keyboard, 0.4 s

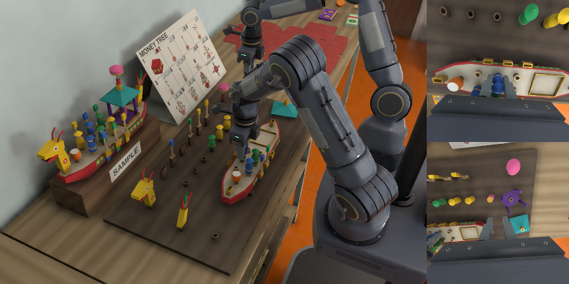R 123 771 1259, 0 100 0, 44 0 90, 22. L 93 871 971, 1 100 0, 44 0 90, 22. Base. Camera 1746, 0 65 76, 100 0 0

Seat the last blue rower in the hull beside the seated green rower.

L> f3 z15
